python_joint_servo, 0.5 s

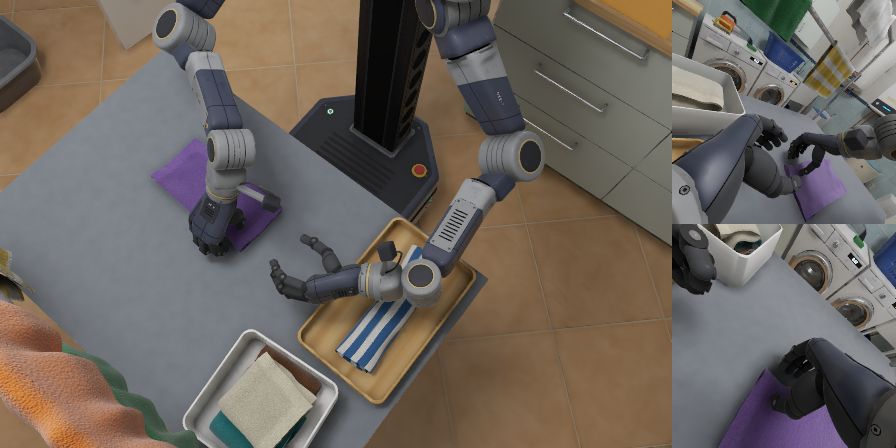R joints -7 65 -64 58 33 -82 59, 574 82 31, -18 1 -98, 98 -2 -18, 38, tips 15 20 124, 21 73 125, 4 73 125, -13 74 122, -28 76 109. L joints 65 54 -72 66 127 -65 -5, 550 227 125, -14 -95 -28, -99 15 -1, 55, tips 15 -12 125, 21 -81 125, 4 -82 125, -12 -82 121, -28 -84 109. Torso joints 541. Base. Camera 766 494 1099, -30 -23 -93, -61 79 0
right.servo_j([-0.126, 1.142, -1.116, 1.014, 0.571, -1.431, 1.028])
right.gripper.move(0.038)
right.move_thumb(0.015, 0.020, 0.124)
right.move_index(0.021, 0.073, 0.125)
right.move_middle(0.004, 0.073, 0.125)
right.move_ring(-0.013, 0.074, 0.122)
right.move_little(-0.028, 0.076, 0.109)
left.servo_j([1.135, 0.943, -1.260, 1.158, 2.209, -1.136, -0.089])
left.gripper.move(0.055)
left.move_thumb(0.015, -0.012, 0.125)
left.move_index(0.021, -0.081, 0.125)
left.move_middle(0.004, -0.082, 0.125)
left.move_ring(-0.012, -0.082, 0.121)
left.move_little(-0.028, -0.084, 0.109)
torso.move(0.541)
base.move(0.000, 0.000, 0.000)

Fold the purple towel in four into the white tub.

right.servo_j([-0.127, 1.126, -1.121, 1.005, 0.561, -1.412, 1.030])
right.move_middle(0.004, 0.073, 0.126)
right.move_little(-0.027, 0.076, 0.109)
left.move_thumb(0.015, -0.011, 0.125)
left.move_middle(0.004, -0.081, 0.125)
left.move_ring(-0.012, -0.083, 0.121)
